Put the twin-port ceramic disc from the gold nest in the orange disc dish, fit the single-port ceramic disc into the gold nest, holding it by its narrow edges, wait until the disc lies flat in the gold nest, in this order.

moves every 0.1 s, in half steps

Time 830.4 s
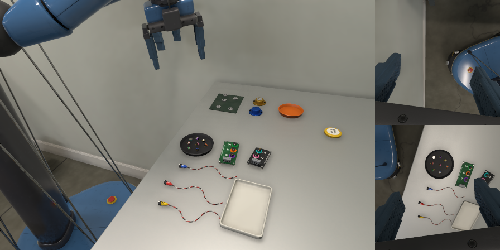C535 R488555394508599511598491515094e410523369 L474575488513599494448501414094e389526472

hold
B502499497
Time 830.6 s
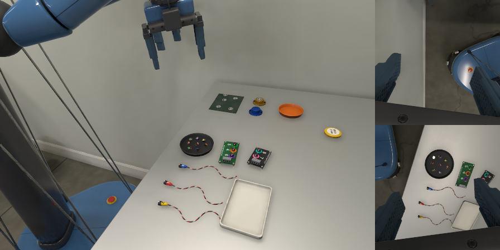C535 R488555394508599511598490515094e410523369 L474575488513599494448501414094e389526472

B506498490
B511496479
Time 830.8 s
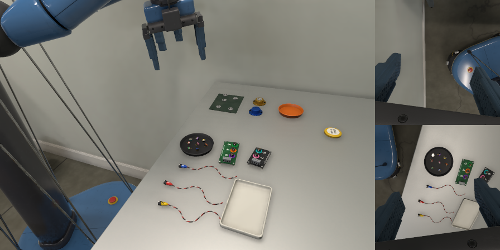C535 R489554391508599511599490513094e411523368 L477574486513599494447501415094e391526472

R504502498 B517494469
B522491461
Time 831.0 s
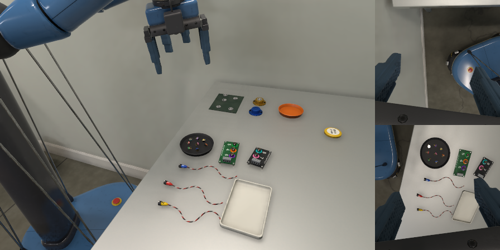C535 R490554386509599510599490510094e412523365 L482574481513599493443501418094e397526469

B527489453
B530488446
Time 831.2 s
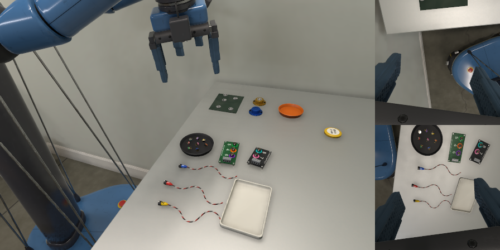C535 R495555371509599510600490500094e414523359 L496575466512599492436501423094e407526465

B532487441
B533486438
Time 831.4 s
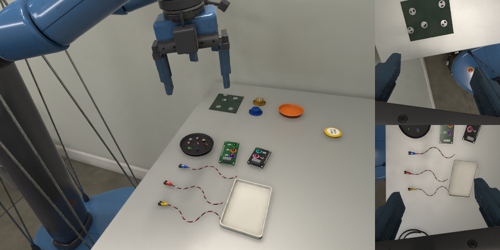C535 R498555361510599509599491493094e416523353 L505575455511599491431501428094e419526458

B534485437
B533485438
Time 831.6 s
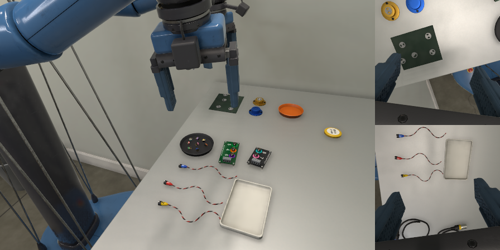C535 R499555341511599508598491481094e418523345 L518575434510599490423501437094e430526450

B532486440
L498498499 B531488444
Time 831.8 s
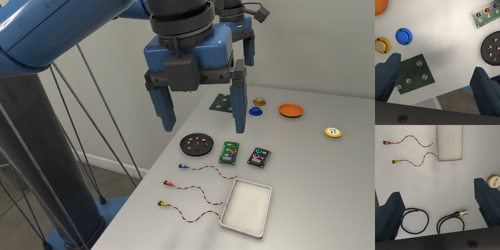C535 R499555326512599507596491472094e418523338 L526575417509599489417501444094e441526441

B528489450
B523491457
